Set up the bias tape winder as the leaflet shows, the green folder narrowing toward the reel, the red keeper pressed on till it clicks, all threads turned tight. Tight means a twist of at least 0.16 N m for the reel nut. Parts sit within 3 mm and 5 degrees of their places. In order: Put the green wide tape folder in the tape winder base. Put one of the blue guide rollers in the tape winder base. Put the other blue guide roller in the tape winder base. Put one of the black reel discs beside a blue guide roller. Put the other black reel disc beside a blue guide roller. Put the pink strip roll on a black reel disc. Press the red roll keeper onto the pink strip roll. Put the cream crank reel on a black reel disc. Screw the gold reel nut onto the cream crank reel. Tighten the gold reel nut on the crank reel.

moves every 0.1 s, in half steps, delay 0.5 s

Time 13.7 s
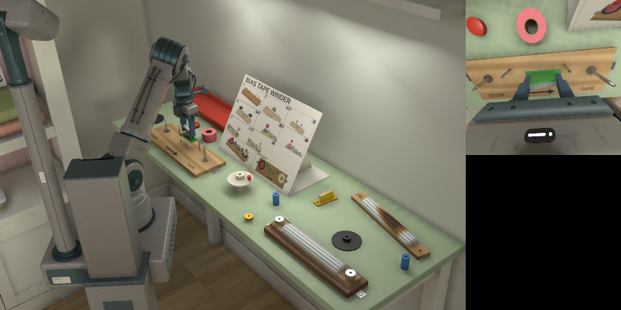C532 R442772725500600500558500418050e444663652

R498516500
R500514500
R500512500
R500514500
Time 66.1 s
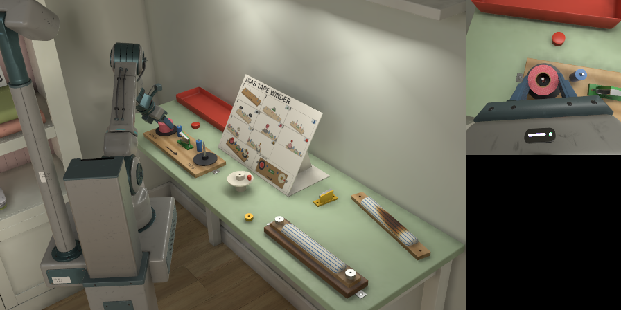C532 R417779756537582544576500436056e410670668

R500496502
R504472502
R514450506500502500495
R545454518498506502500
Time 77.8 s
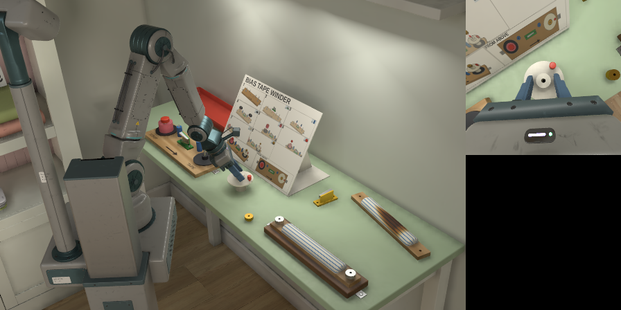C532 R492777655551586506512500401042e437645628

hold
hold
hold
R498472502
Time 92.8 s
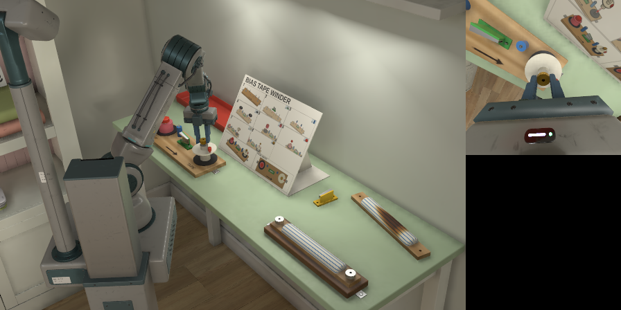C532 R458765696500600500595500470026e457653625

R500500500500606498500
R500500500502606500500
R500500500502606500500
R500500498500606498500
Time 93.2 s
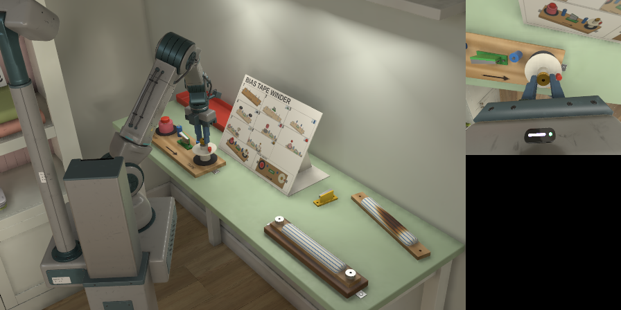C532 R458765696500600500562500422026e451651628

R500500498500606498500
R500500498502606500500
R500498498502606500500
R500498498500606500500
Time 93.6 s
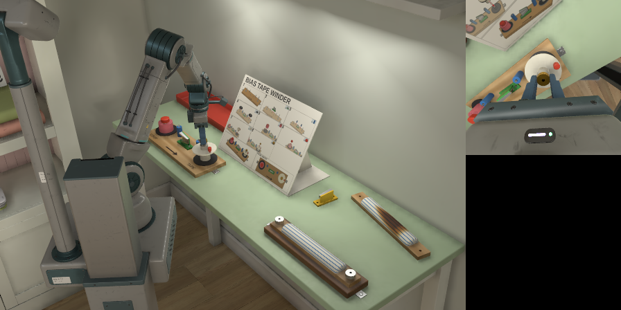C532 R458765697500600500488500401026e444649631

R500498498500606500500
R500498498500606500500
R500498498500606500500
R500498498500606500500
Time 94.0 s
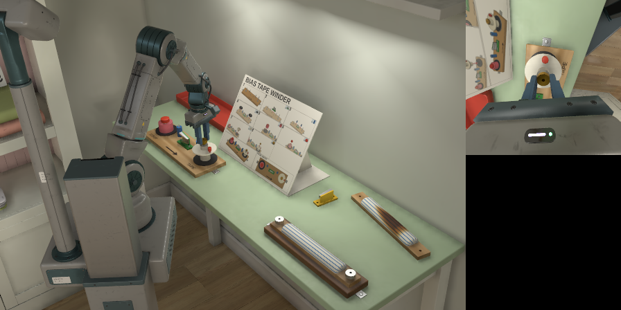C532 R458765697500600500420500440026e438647634

R498498498500606500500
R498498498500604500500
R498498498500604500500
R498498498500606500500
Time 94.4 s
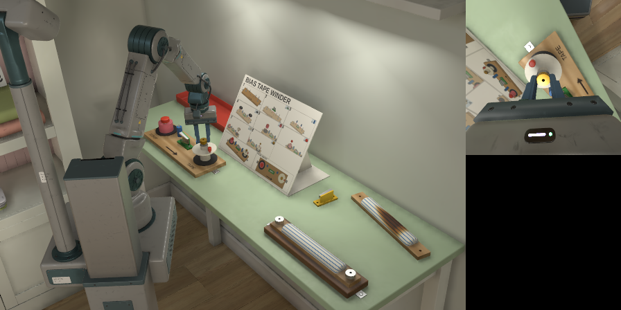C532 R458765697500600500401500515026e432647636

R498498498500606500500
R498498498500606500500
R498496498502606500500
R498496500502606500500
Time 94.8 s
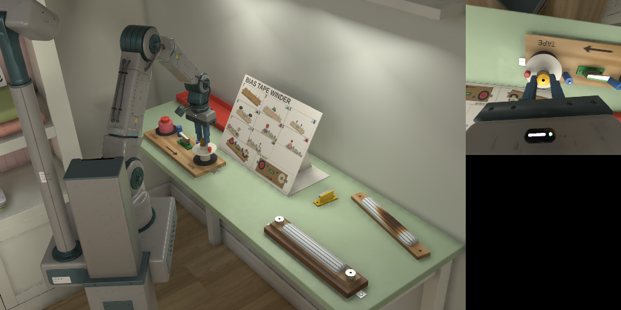C532 R459765697500600500442500581026e426647639

R498496500500606500500
R498496500500604500500
R498496500502604500500e476504511
R498496500502606500500
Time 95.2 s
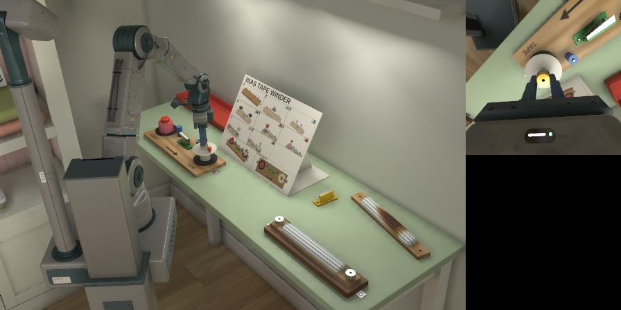C532 R459765696500600500518500598025e420648642

R498496500500606500500
R498496500500606500500
R498496500500606500500
R498496500500602500500
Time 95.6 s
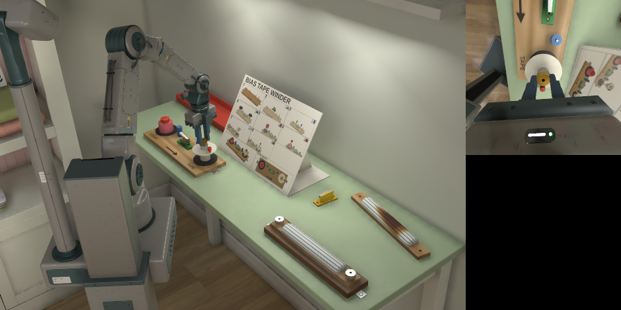C532 R459765696500600500583500556025e415649646

R498496500500580500500
R498496500500556500500
R498496500500530500500
hold
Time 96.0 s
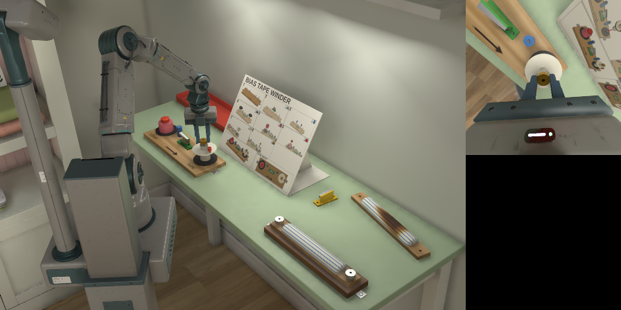C532 R458765696500600500598500480025e408651649

hold
R498496500500498500515
hold
R500498498
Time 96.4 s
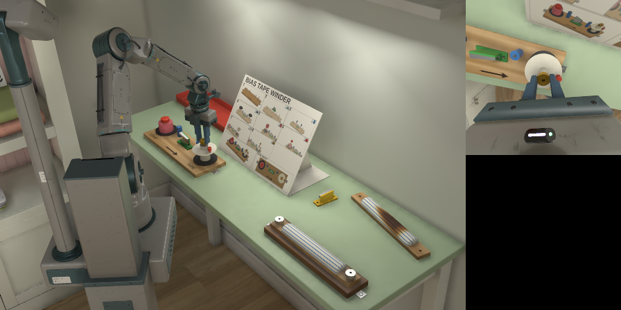C532 R458765696500600500579500439025e404654652

R502502498500500500500
R502502500500498500500
R500500500500484500500
R500502500500466500500
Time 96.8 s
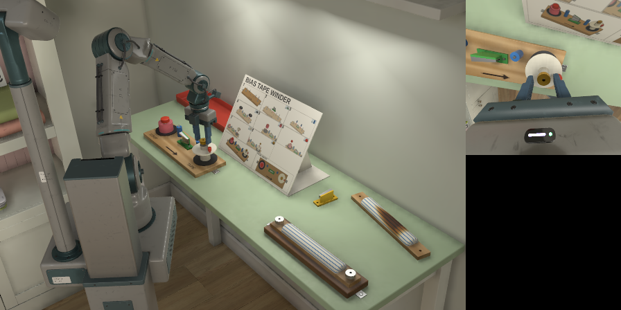C532 R458765696500600500579500439040e404653652

R500502498500436500500
R502500500500408500500
R502498500500396500500
R500500500500394500500
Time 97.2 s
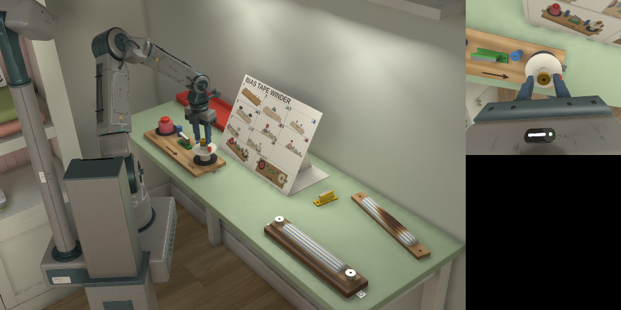C532 R458765696500600500582500443040e404653652

R500500500500394500500
R500500500500396500500
R500500500500396500500
R500500500500394500500
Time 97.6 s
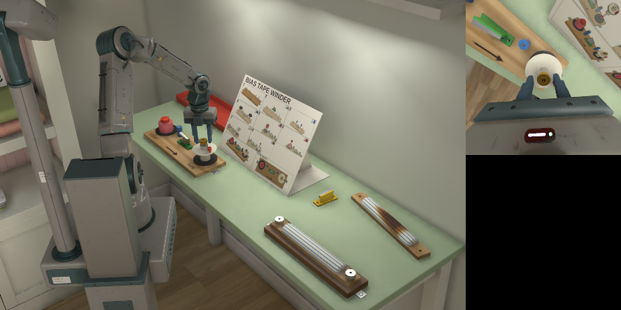C532 R458765696500600500600500501040e410651648

R500500500498394500500
R500500498498396500500e533494483
R500498500500396500500
R502498500500394500500
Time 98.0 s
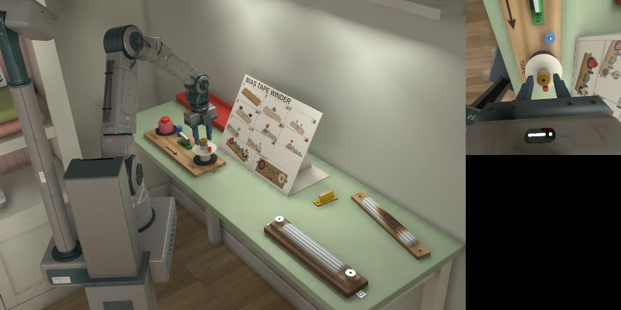C532 R458765696500600500570500572040e416649645

R500500500500394500500
R500500500498396500500
R500500498498396500500
R500500500500394500500
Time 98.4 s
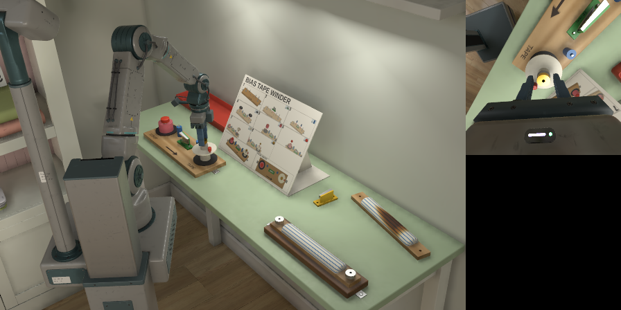C532 R458765696500600500498500600040e423647641

R500500500500394500500
R500500500498396500500
R500500500498396500500
R500500500498394500500
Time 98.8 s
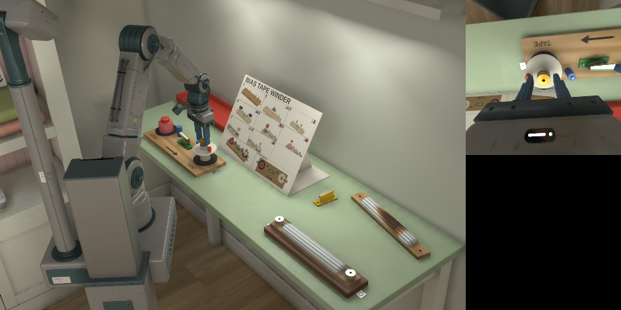C532 R458765696501600500427501568040e428647638

R500500500498394500500
R500500500500396502500
R500502500500396502500
R500502498498394500500
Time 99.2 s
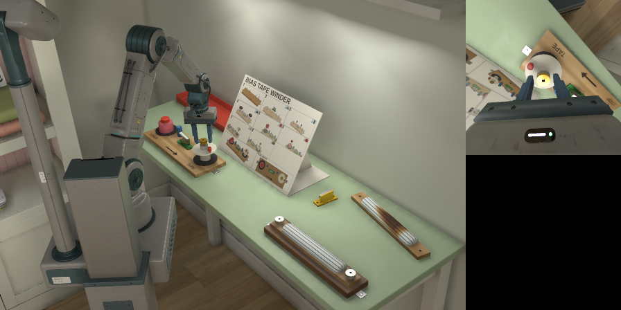C532 R458765696501600500400501496040e433647636

R500500500498394500500
R500500500500396500500
R500500500500396500500e535508483
R500500500500394500500
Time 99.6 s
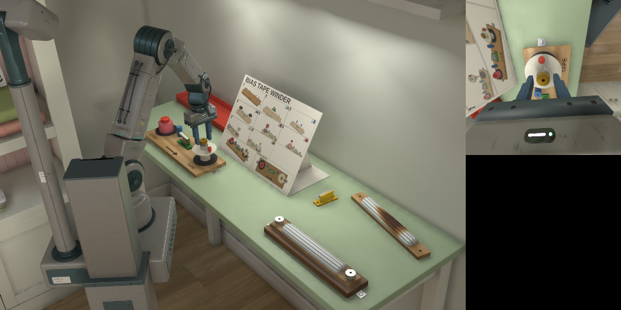C532 R458765696500600500433500426040e439648633

R500500500500394500500
R500500500498400500494
R500500500498420500500
R500500500500444502500
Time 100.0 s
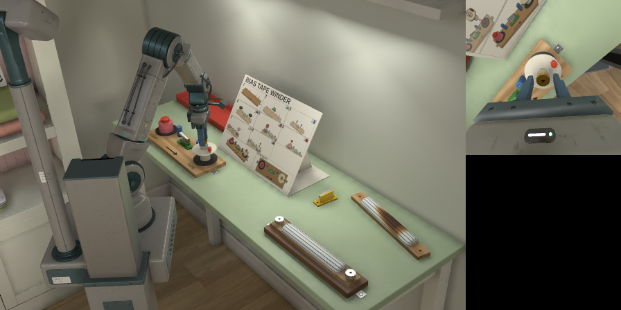C532 R458765696500600500506500400040e446649630

R500500498500470502500
R500500500
hold
R500500500500502500480
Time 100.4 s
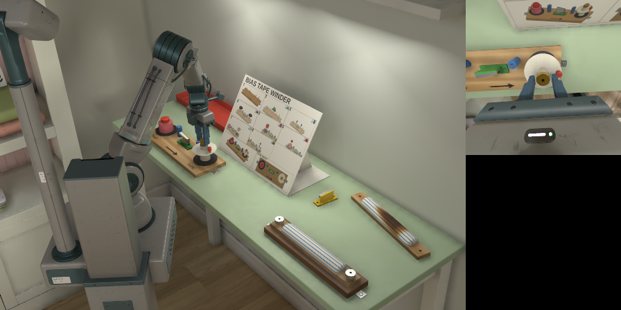C532 R458765697501600500571499429034e452651628

R500500500
hold
hold
R500500500500506500500
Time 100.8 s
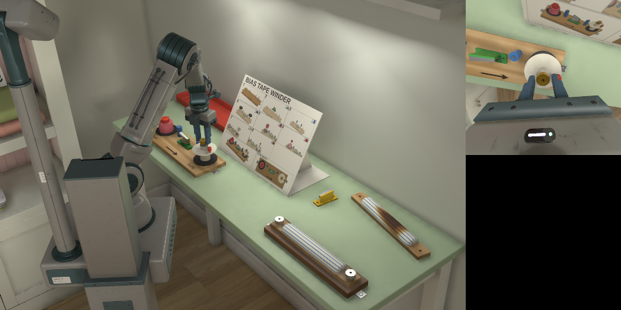C532 R458765696500600500579500439034e454652627

R500500500500544498500
R500500500500586498500
R500500500500604500500
R500500498500608500500
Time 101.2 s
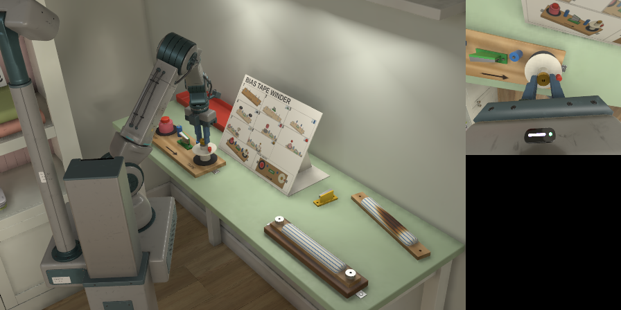C532 R458765696500600500579500439025e454652627

R500500498500608498500
R500498498500608498500
R500498498502608500500
R500498498502608500500
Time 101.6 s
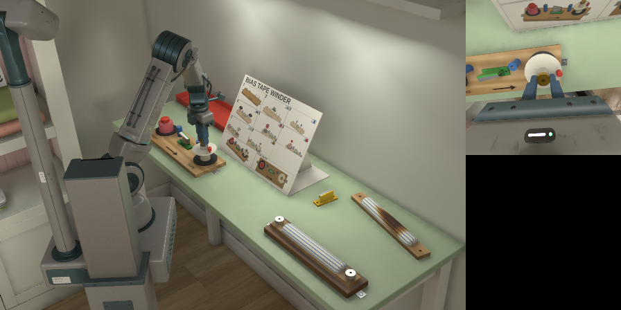C532 R458765697500600500538500407025e449650629

R500498498500608500500
R500498498500608500500
R500498498500608498500
R500498500500608498500
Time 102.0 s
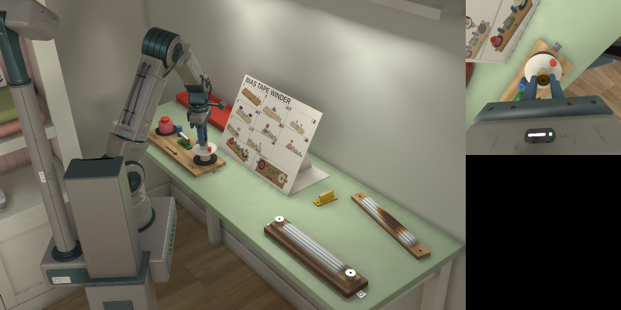C532 R458765697500600500458500409025e442648632

R500498500500608500500
R500498500500608500500
R500498500500606498500
R500498500502606498500
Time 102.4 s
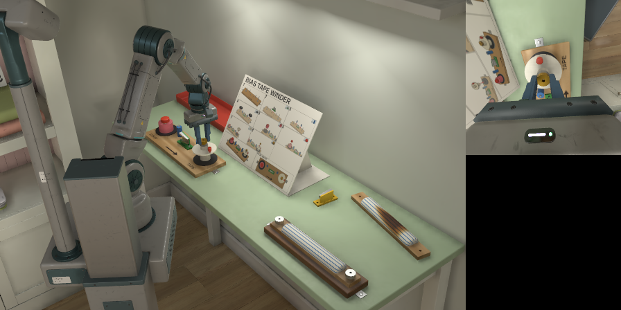C532 R458765696500600500405500468024e436647635

R500496500502608500500
R500496500500608500500
R500496500500608500500
R500496498502608500500
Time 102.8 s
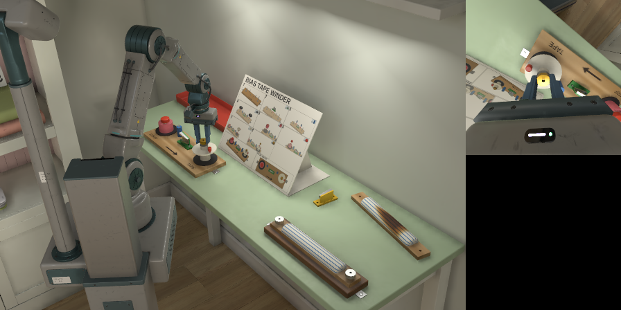C532 R458766696500600500412500547024e430647638

R500496500500608500500
R500496500500608500500
R500496498502608498500
R500496498500608498500
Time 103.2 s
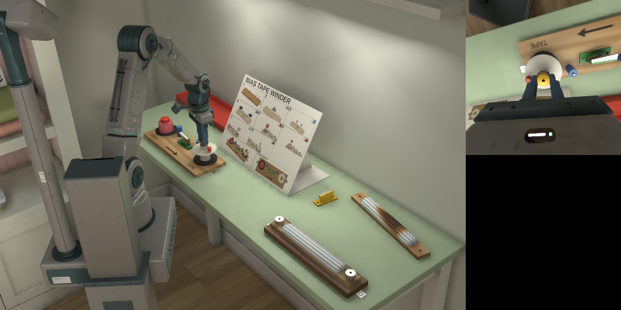C532 R458766696500600500473500596024e424647641

R500496498500608500500e476504511
R500496498500608500500
R500496498500608500500
R500496498500608498500
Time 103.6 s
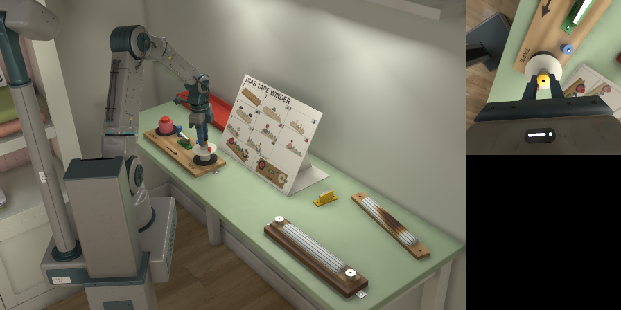C532 R458766696500600500552500586024e418648644

R500496498500608500500
R498496498500602500500
R498496498500582498500
R498496498500558500500
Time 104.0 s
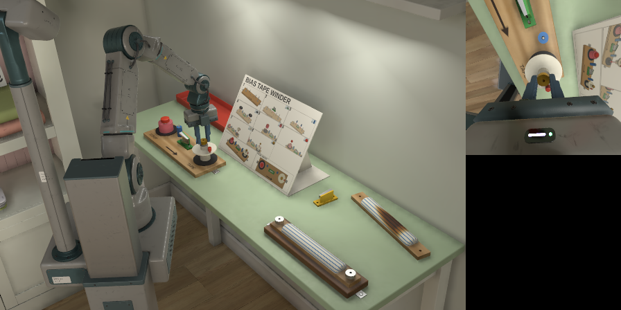C532 R458766696500600500598500521024e412650647

R498496498500530500500
hold
hold
R498496498500500500516
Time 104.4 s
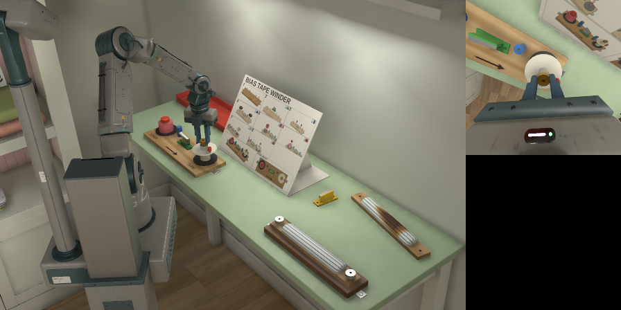C532 R459766696500600500587500450024e405653651

hold
R500498500
hold
R502500500500496500500
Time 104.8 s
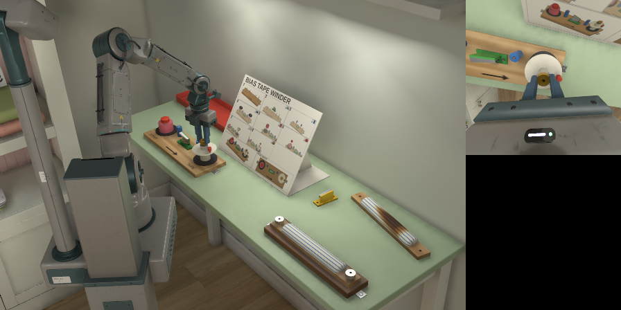C532 R459766696500600500579500439024e404653652

R500500498500484500500
R500502500500466500500
R500502500500434500500
R500500500500408500500
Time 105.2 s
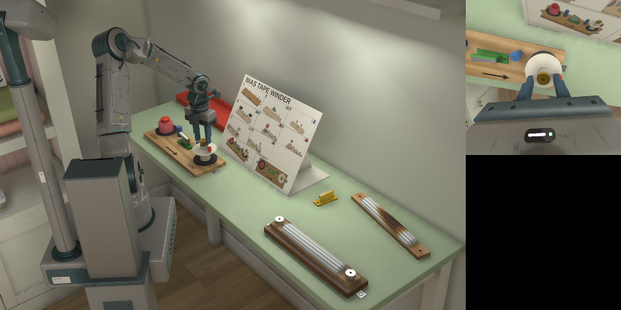C532 R459765696500600500579500438040e404653652

R500498498498396500500
R500500500500394500500
R500500502500396500500
R500500500500396500500
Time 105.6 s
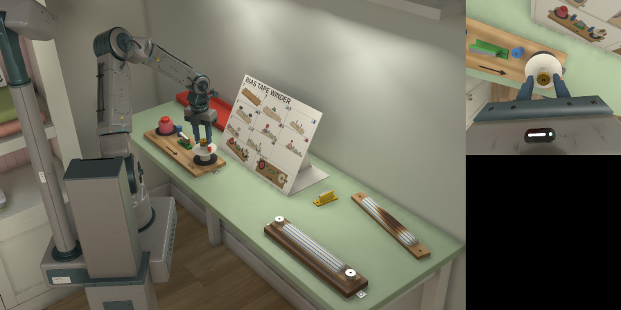C532 R458766697500600500593500463040e407652650

R500500500500394500500
R500500500500394500500
R500500498498396500500
R500500498498396500500
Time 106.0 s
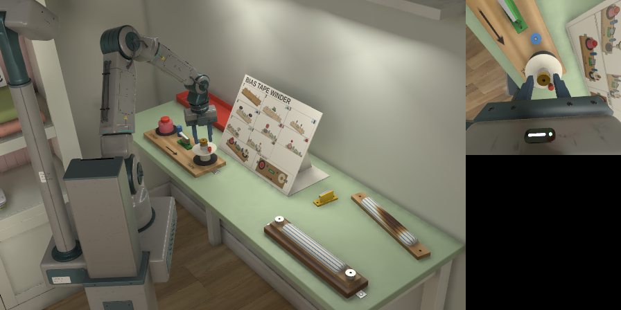C532 R458766696500600500592500539040e413650647

R500498500500394500500
R502498500500394500500
R500500500500396500500
R500502500498396500500
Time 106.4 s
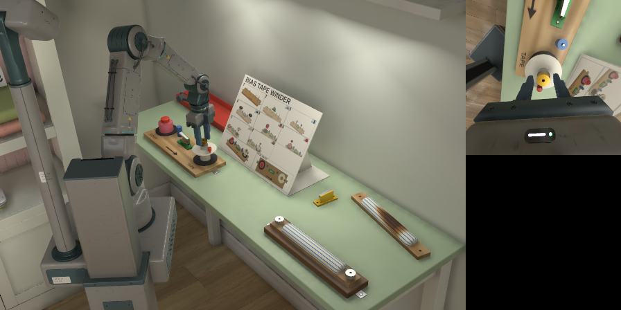C532 R458766696500600500536500593040e419648643

R500500500498394500500e533500485
R500500500498394502500
R500500500500396502500
R500500500500396500500
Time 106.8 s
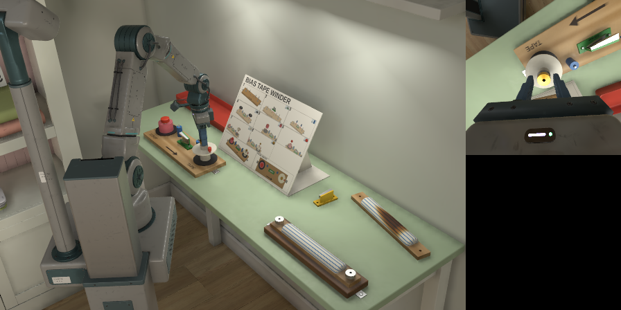C532 R458765696501600500459500591040e425647640

R500500500500394500500
R500500500498394500500
R500500500498396500500
R500500500500396500500
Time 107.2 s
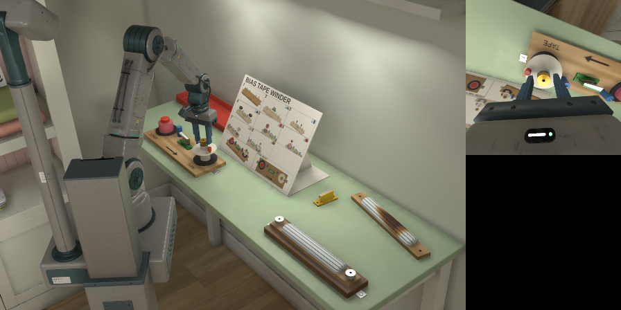C532 R458766696500600500406500535040e431647637

R500500498500394500500
R500500498500394500500
R500500500498396500500
R500500500498396500500
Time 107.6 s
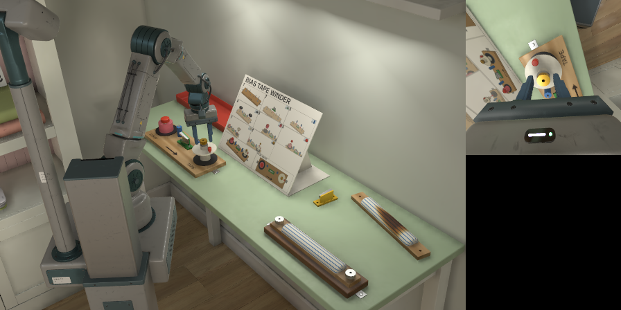C532 R458765696500600499410500457040e437648635

R500500500500394500500
R500502500500394500500
R500500500498396500500
R500500500498400502494e539514485
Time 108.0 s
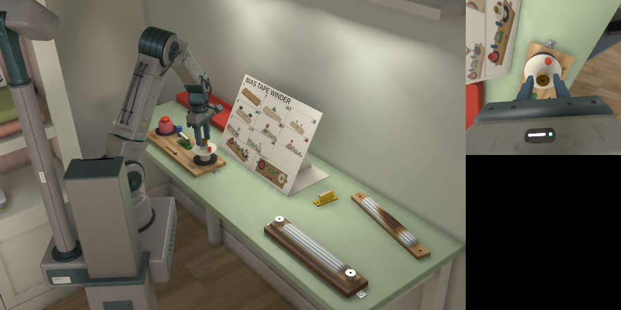C532 R458765696500600500467500406040e443648632

R500500500500418502500
R502500500500444500500
R498500500500472500500
R498500500500490500500
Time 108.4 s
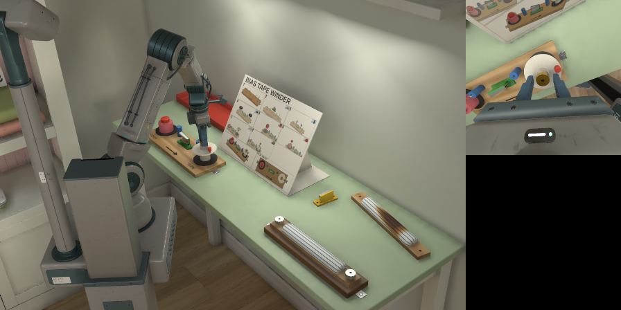C532 R458765696501600500544499410040e449650629

hold
R500500500500502500480
R500500500500502500500
hold
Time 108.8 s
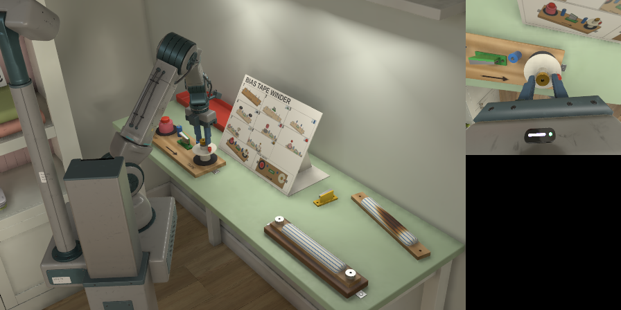C532 R458765696500600500579500439034e454652627

hold
R502500500500508500500
R500500500500544500500
R500500500500586500500
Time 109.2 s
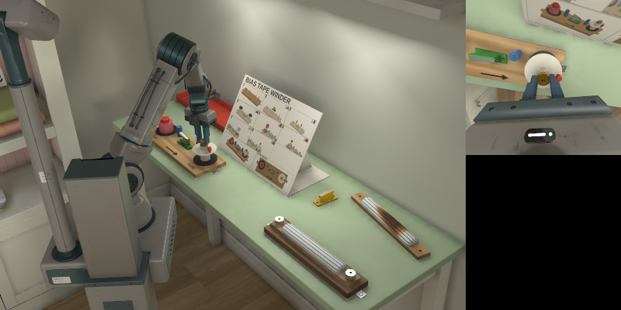C532 R458765696500600500579500439024e454652627

R502500500502606500500
R502500500502608498500
R502500500500608498500
R502498500500608500500
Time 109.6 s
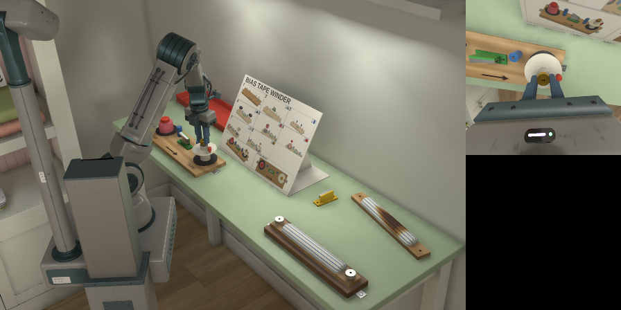C532 R458765696500600500570500429024e453652628

R502498498502608498500
R502498498502608498500
R502498498500608500500
R502498498500608500500
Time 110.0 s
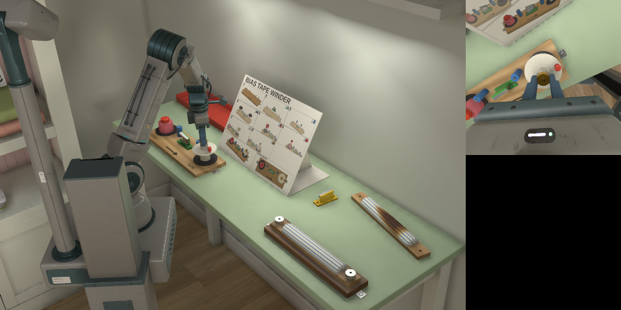C532 R458766697500600500498500400024e446649631

R502498498500608498500
R502498498500608498500
R500498498502608498500
R500498496502608498500
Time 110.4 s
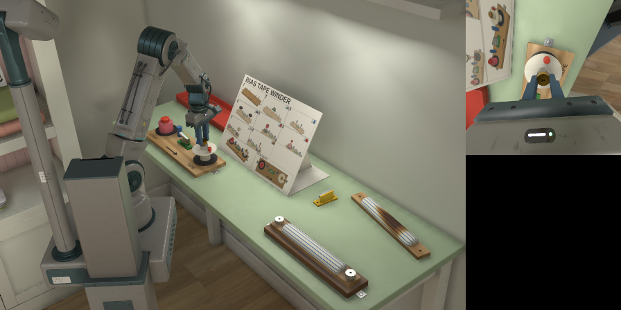C532 R458766697500600500426500433024e439648634

R500498496500608500500
R500496496500608500500
R500496496500608500500
R500496498500608500500
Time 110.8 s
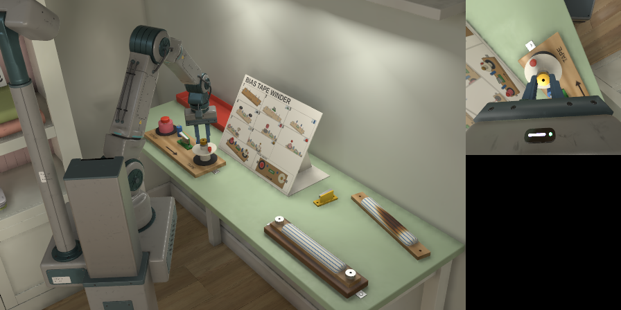C532 R458766697500600500400500508024e433647637

R498496498500608500500
R498496498500608500500
R498496498500608500500
R498496498502608500500
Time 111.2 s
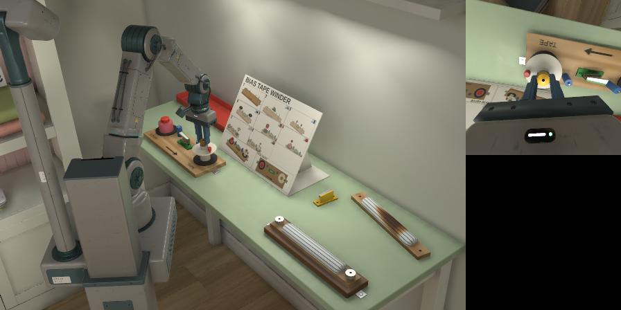C532 R459766697500600500438500578024e427647639

R498496500502606500500
R498496500502606500500e476504511
R498496500502608500500
R498496500502608500500
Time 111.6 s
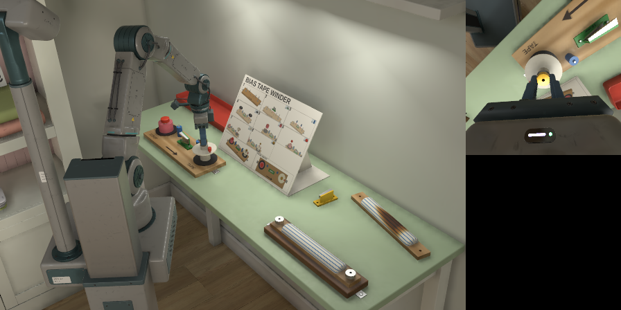C532 R459766696500600499514501599024e421648643

R498496500500608500500
R500496502500608500500
R500496502502608498500
R500496502502604498500
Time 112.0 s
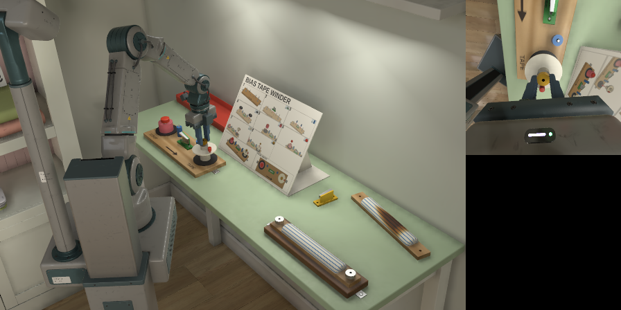C532 R459766696500600500581500558024e415649646

R500496502500582500500
R500496502500556500500
R500494502500530498500
hold
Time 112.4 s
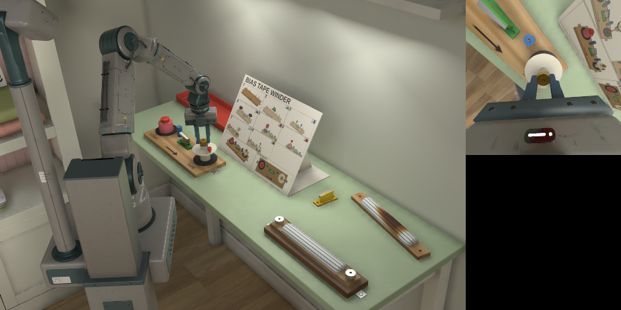C532 R458766696500600500598500481024e408652650

hold
R500496502502500500516
hold
R500498498
